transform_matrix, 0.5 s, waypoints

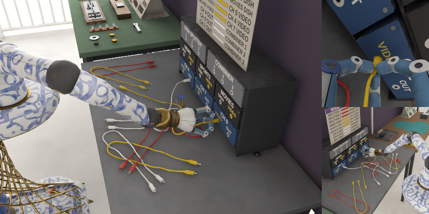R 764 -250 870, 96 -1 -28, 13 -87 48, 7, tips 0 -11 133, 9 5 132, -12 6 133. Base. Camera 318 -1066 1628, 23 76 -60, 96 -29 -1
matrix: 0.251 0.134 0.959 0.764 0.500 -0.866 -0.010 -0.250 0.829 0.482 -0.284 0.870; gripper: 0.007; thumb: 0.000 -0.011 0.133; index: 0.009 0.005 0.132; middle: -0.012 0.006 0.133
base: 0.000 0.000 0.000

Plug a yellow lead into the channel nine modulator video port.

matrix: 0.257 0.130 0.958 0.768 0.497 -0.867 -0.015 -0.251 0.829 0.480 -0.288 0.868; gripper: 0.004; thumb: 0.000 -0.011 0.134
